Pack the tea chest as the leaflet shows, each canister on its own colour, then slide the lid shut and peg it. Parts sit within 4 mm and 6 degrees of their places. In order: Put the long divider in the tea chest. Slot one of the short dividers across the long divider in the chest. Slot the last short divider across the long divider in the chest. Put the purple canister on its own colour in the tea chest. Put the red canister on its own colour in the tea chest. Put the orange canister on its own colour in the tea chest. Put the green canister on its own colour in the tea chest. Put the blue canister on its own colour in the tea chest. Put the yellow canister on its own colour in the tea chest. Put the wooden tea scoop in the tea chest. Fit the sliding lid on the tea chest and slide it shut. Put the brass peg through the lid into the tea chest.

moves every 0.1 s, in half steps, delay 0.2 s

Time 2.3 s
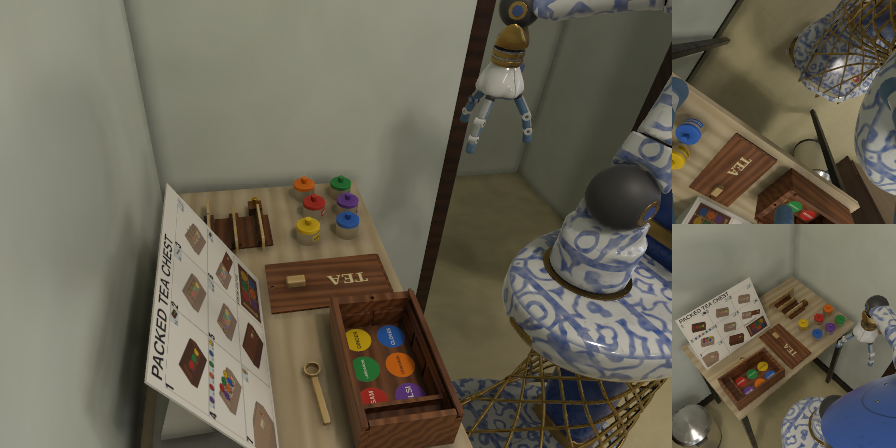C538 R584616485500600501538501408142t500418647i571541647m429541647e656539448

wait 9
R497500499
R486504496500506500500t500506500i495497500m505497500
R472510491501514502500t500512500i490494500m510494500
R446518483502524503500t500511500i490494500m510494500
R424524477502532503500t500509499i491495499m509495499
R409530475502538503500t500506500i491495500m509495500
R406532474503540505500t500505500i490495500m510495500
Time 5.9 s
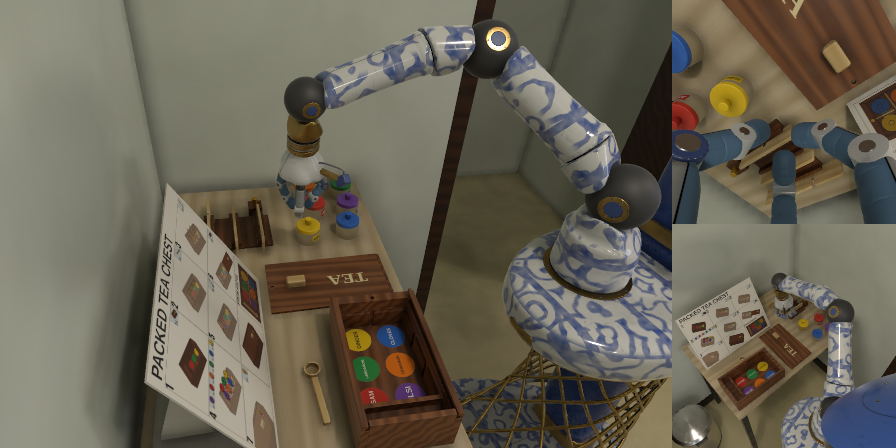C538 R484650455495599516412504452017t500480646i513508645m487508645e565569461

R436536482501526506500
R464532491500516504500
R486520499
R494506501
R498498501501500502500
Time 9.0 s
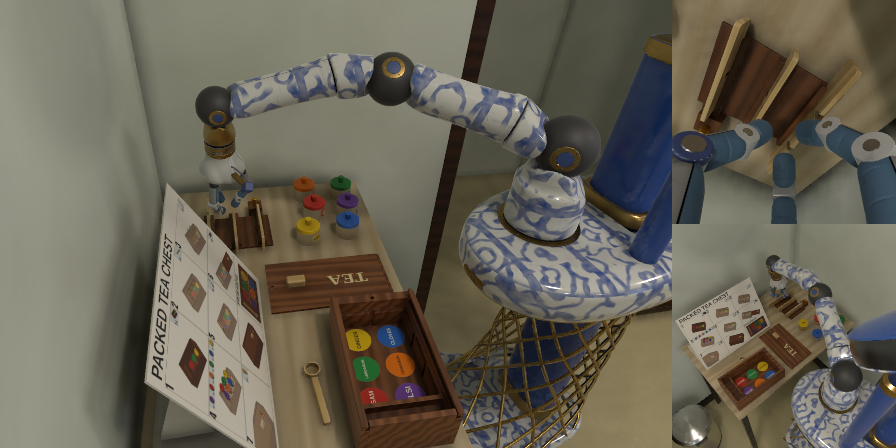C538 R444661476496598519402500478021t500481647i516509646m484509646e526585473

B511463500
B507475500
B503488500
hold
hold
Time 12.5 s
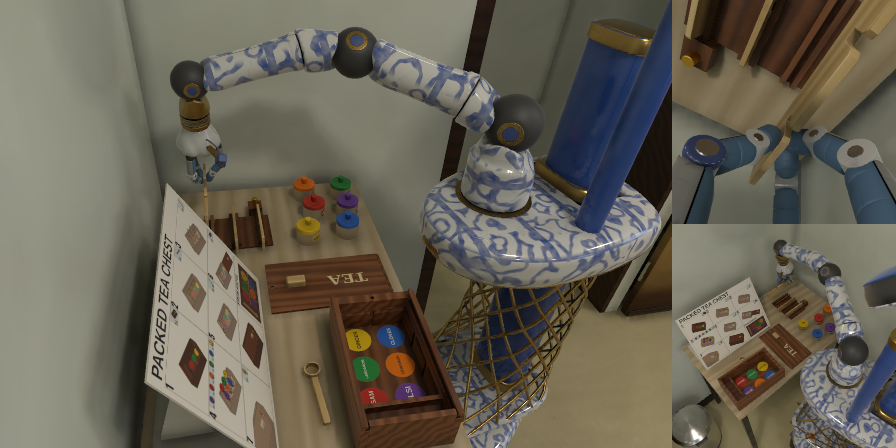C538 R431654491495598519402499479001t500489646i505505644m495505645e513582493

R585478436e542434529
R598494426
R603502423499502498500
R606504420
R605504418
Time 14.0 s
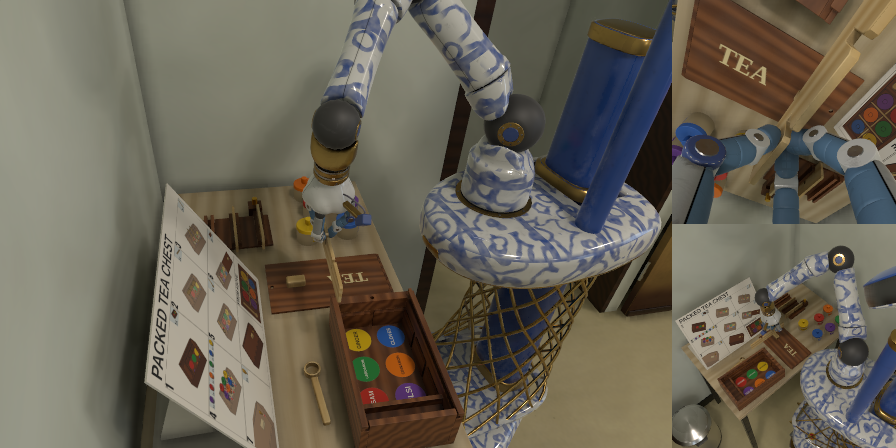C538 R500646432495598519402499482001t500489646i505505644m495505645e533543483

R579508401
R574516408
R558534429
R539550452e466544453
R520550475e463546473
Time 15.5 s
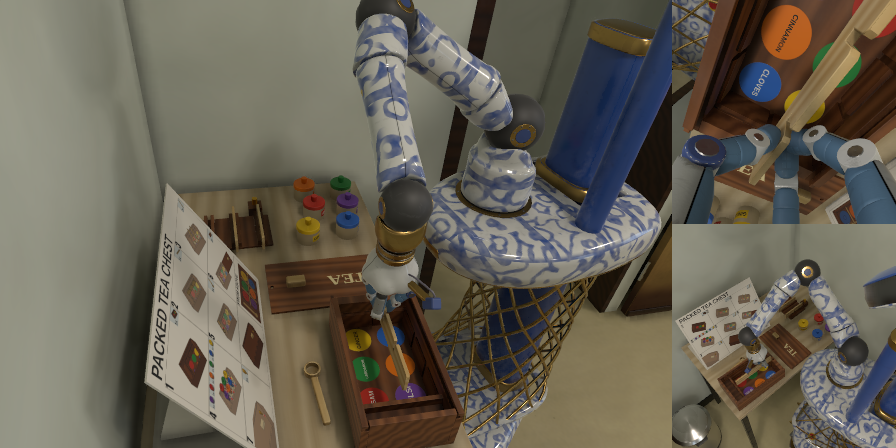C538 R526662399499599516401502483001t500489646i505505644m495505645e522555457

R500516504
R499516503
R499518503e488520500
R500512500e489518502
hold
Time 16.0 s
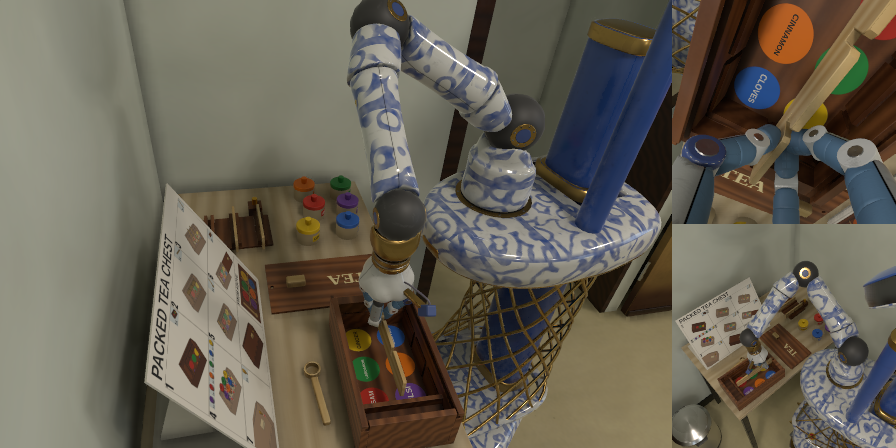C538 R526667400500599516401502483001t500489646i505505644m495505645e519558457

R500500500
hold
R500502500
R500510500e493512500
R500520500e487524501
R500532500e479538503
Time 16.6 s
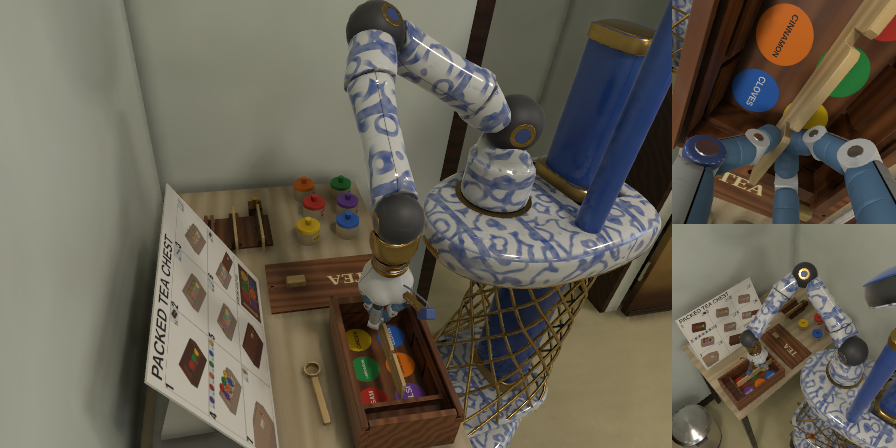C538 R526668400500599516401502483001t500489646i505505644m495505645e518561457

R500540500e482538497
R500542500e486530492
R502536499
R502522499
hold
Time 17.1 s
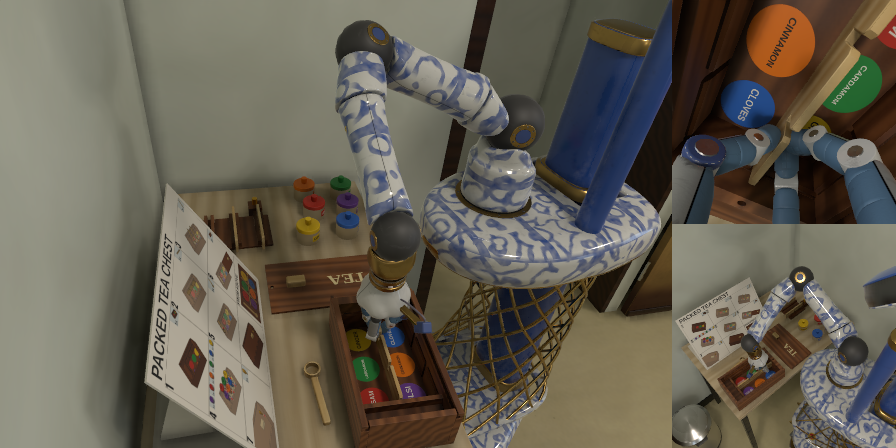C538 R526677400500599516401503483001t500489646i505505644m495505645e514569456

hold
hold
R498498501t500520488i480486484m521486483
Rt500511494i490492493m510492492
R497498499t500499499i503500500m496500500
R497496499t500495501i508502502m491502502
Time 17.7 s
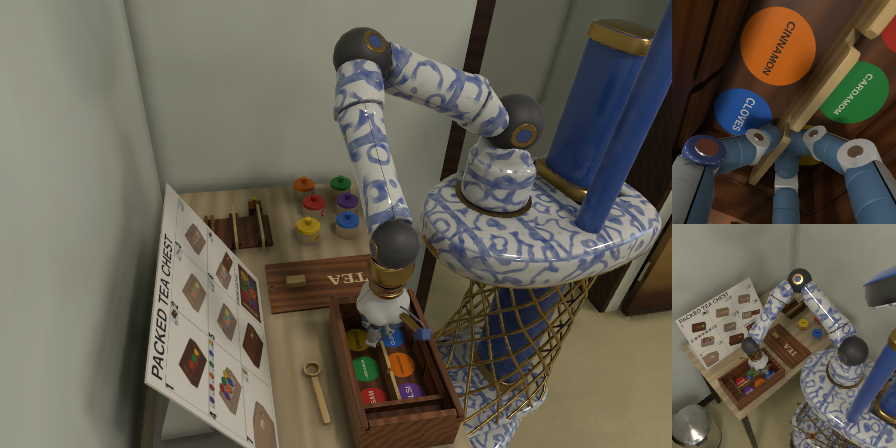C538 R526680399500599516401502483001t500489646i505505644m495505645e513571455

R500482500t500495500m492502502
R501464502i507502502m493502502
R495438507498500501500t500497500i505502501m496502501
R488420519497500499500
R470426540495500499500t500499500
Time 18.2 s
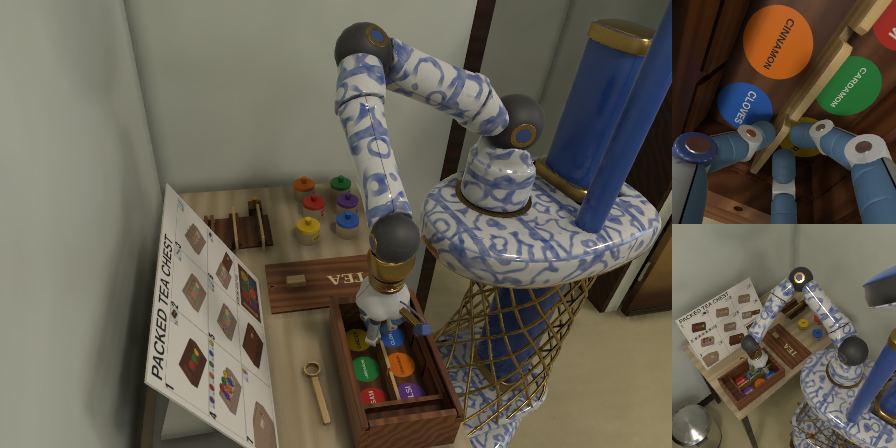C538 R526677399500599515401502483013t500484647i512507646m487507646e514568457

R452450561492500498500
R435478582486500496500
R421496599484498496500
R415506608482498497500
R414508606483500498500e528530627
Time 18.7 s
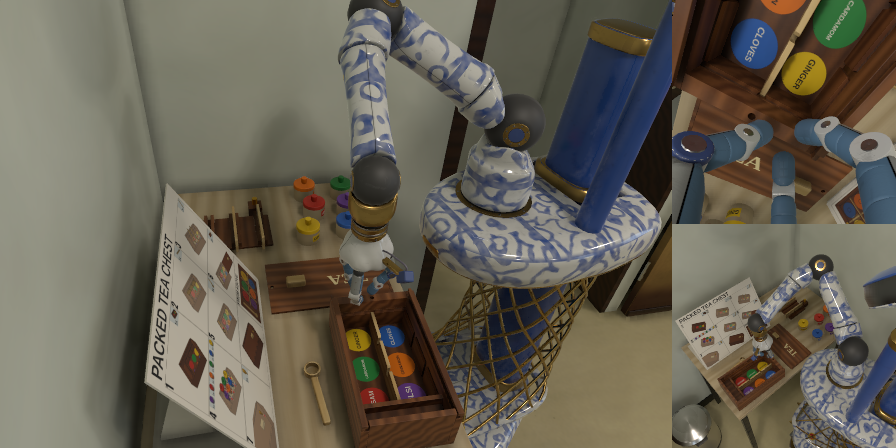C538 R518661409500600510401502483020t500482646i516509647m484509647e519558478

R414508606483500498500
R413510609483498498500
R413510609481498499500
R412508607481498499500
R412508607483498498500
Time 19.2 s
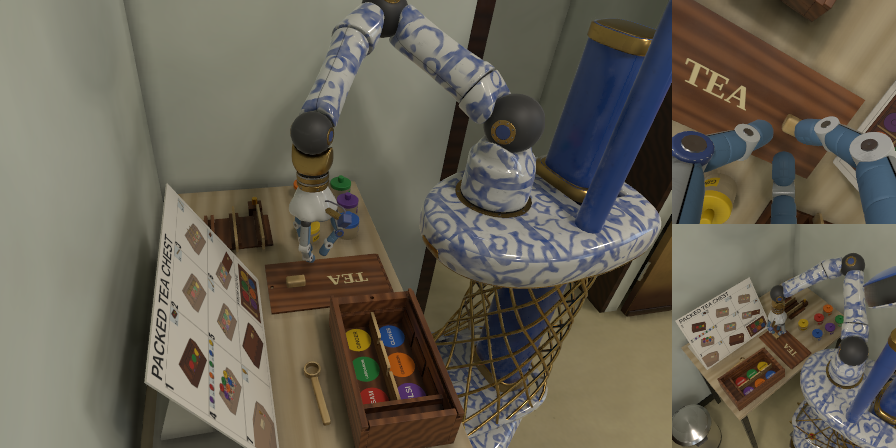C538 R493663440503600491402502481020t500482646i516509647m484509647e527567511

R414510606484498500500e512544537
R421518595486500499500e502528515
R432526582488500500500e493526504
R454530552492498502500e489520497
R477530528497500502500e488508491
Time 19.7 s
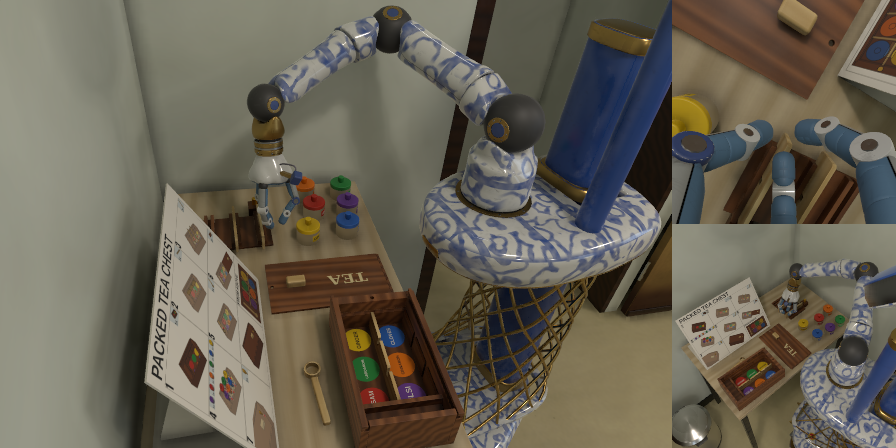C538 R470666468506597475402501480020t500482646i516509647m484509647e532579525

R492520507e489500490
hold
hold
R500498500
hold
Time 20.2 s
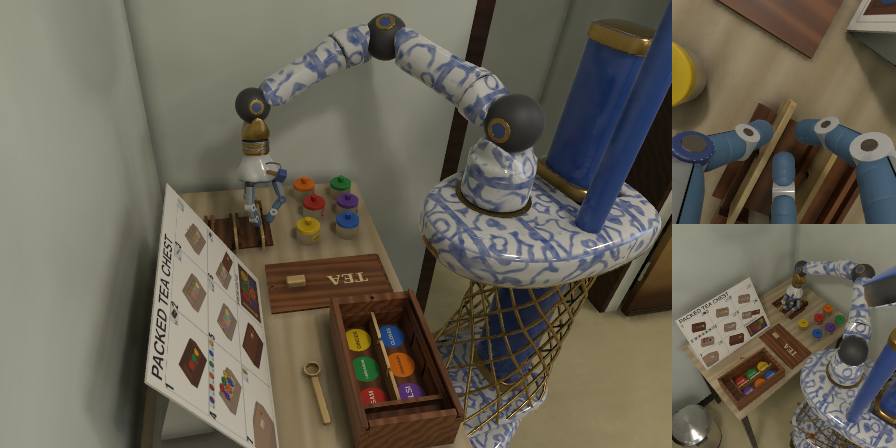C538 R464672476506595471402500480020t500482646i516509647m484509647e530582524

hold
R497514499500498500500
R496530498500496500500t500502500i497499500m503498500
R497538499t500505500i495498500m505497500
R498534501m505497500
R500520500t500505500i495497499m506497499
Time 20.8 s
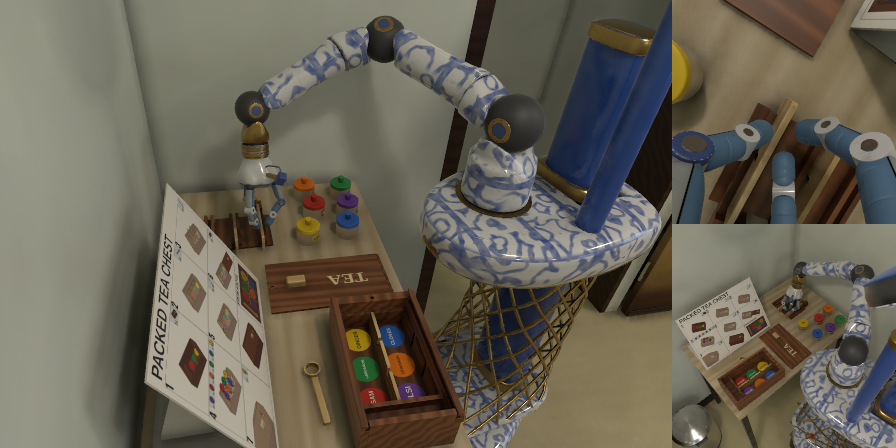C538 R464675476506595471402500478019t500482646i515509647m485508647e529584524

Rt500505500i495497499m506497499
Rt500499500i496497500m500500499
R500500500t500505497i495496497m506495496
Rt500514492i485490489m516489489
Rt500523486i477486481m524485481
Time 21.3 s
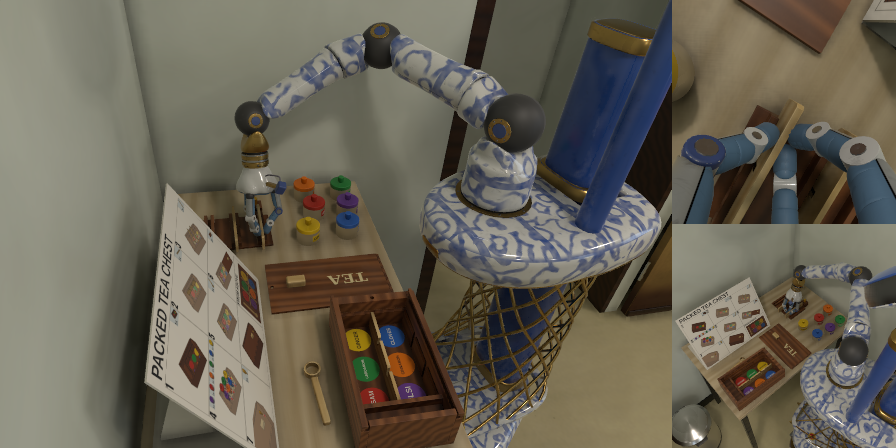C538 R463680476506596471402500478007t500487647i509506647m491506647e528587523

Rt500524485i478485481m523485481
Rm522485482
R500498500i477485481m521484482
R500484500
R500466500t500522486m523485480
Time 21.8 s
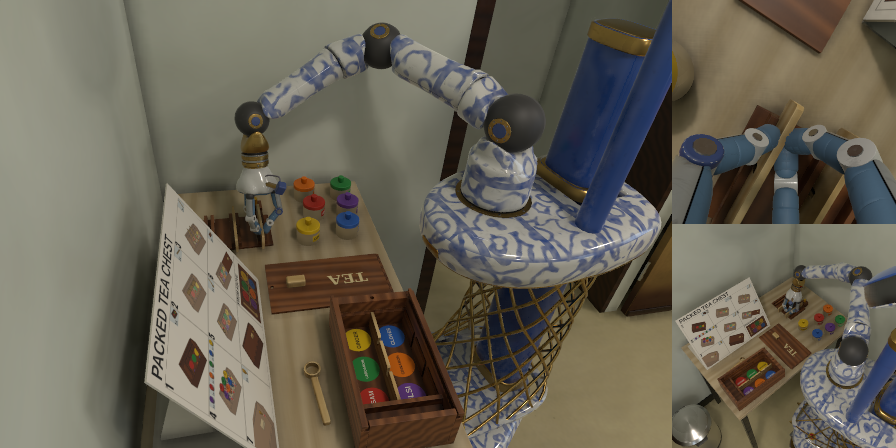C538 R463680476506596471402500478001t500489646i506505644m495505644e528587523

R500438500t500522487
R500412500
R500396500
R502394499
R507408489501496497500
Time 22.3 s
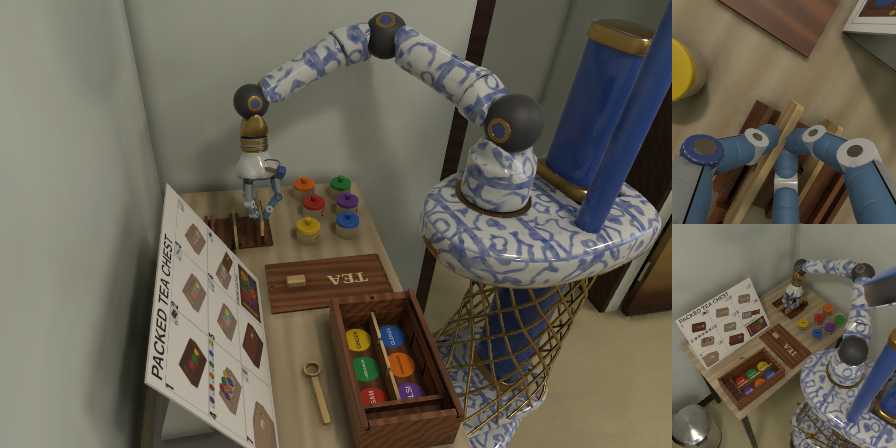C538 R463667476506596471402499478001t500489646i506505644m495505644e531580523

R515428478501490497500
R531458459500480500500
R549480437500470500500
R565494418499462498500
R575500403499456498500
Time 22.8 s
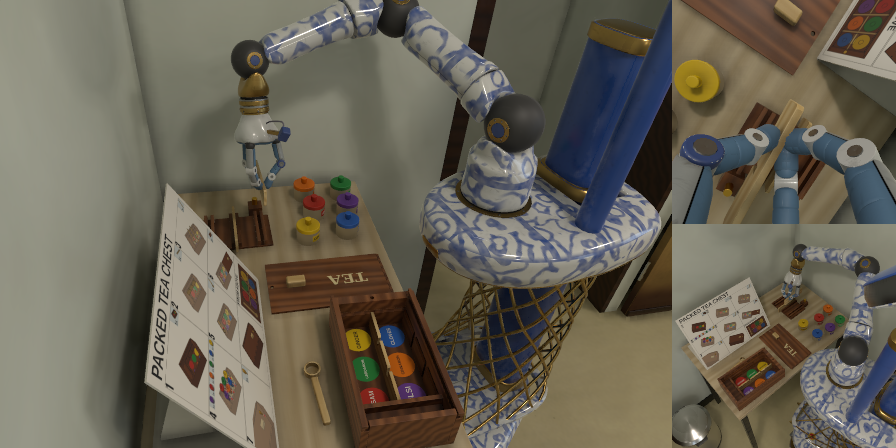C538 R467646471508596472404500471001t500489646i506505644m495505644e535568521

R580500400499454498500
R579500398499454498500
R579500398499454498500
R581500397499452498500
R581500397499452498500
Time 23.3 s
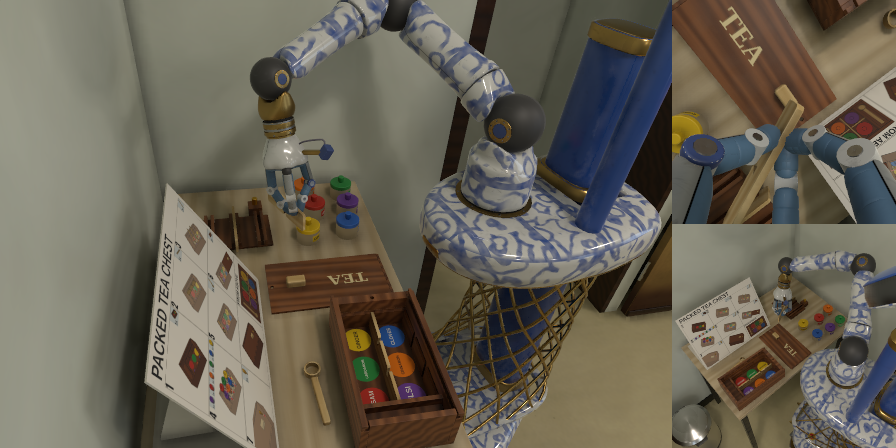C538 R486645446518596478423500437001t500489646i506505644m495505644e532564515

R579500398499454498500
R579500398499454498500
R579498398497454499500
R579498398497452499500e461514414
R580500400499452498500e464518403
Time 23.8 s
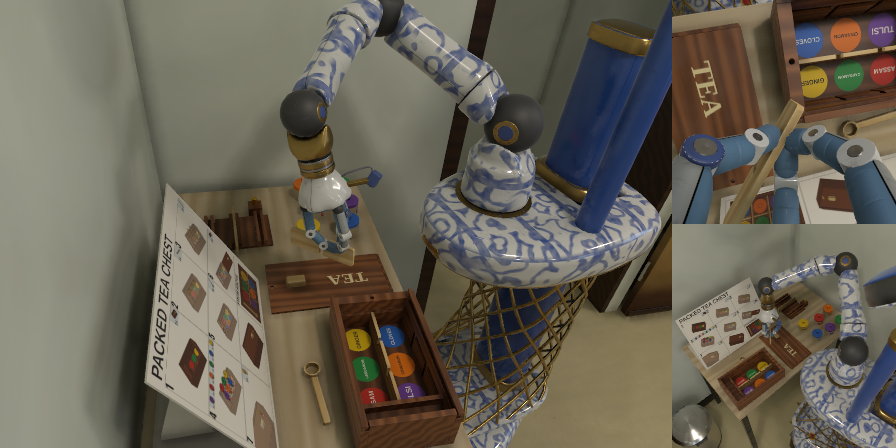C538 R508645419527596488457501410001t500489646i506505644m495505644e523563499

R579500398499454498500e470516393
R577500402497456499500e479516389
R568504414498462501500e488516400
R555512428498468501500
R539532452497478499500
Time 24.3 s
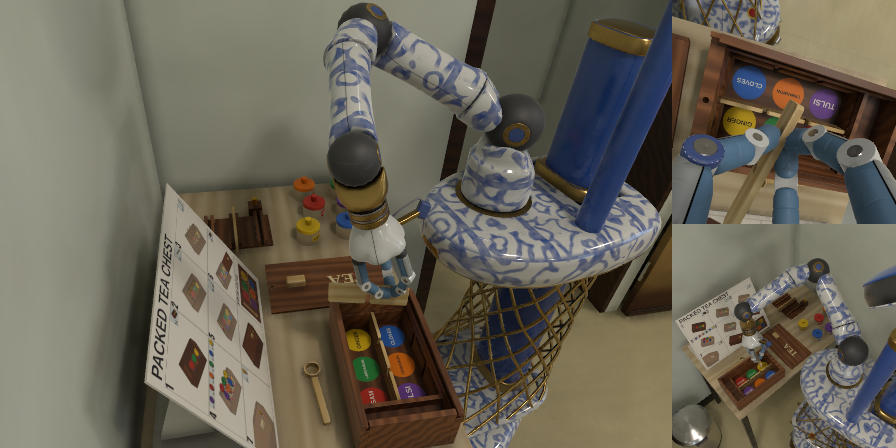C538 R530645392530595500499500400001t500489646i506505644m495505644e514566471

R522550473499488498500
R507548489
R502538496
R501522502498500501500
hold
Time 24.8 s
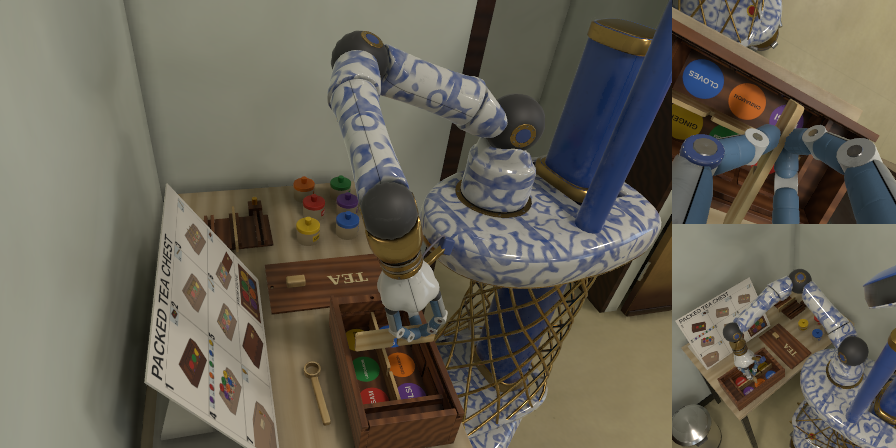C538 R539653380530595505517500401001t500489646i506505644m495505644e512573455

hold
hold
R502506499500500512500
R504516500501502522500
R507522500503502517500
